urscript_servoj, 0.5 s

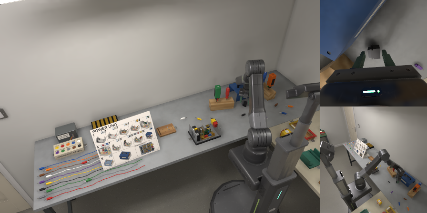R joints 20 52 79 0 49 -157, 549 -249 37, -1 1 -100, -68 -73 0, 51. Torso joints 502. Base. Camera -732 833 1470, 71 -20 -67, -33 -94 -8
servoj([0.3531, 0.9082, 1.3847, 0.0032, 0.8546, -2.7474])
rq_move(137)
set_torso([0.502])
set_base([0.000, 0.000, 0.0000])

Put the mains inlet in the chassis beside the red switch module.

servoj([0.3533, 0.9376, 1.3882, 0.0034, 0.8196, -2.7478])
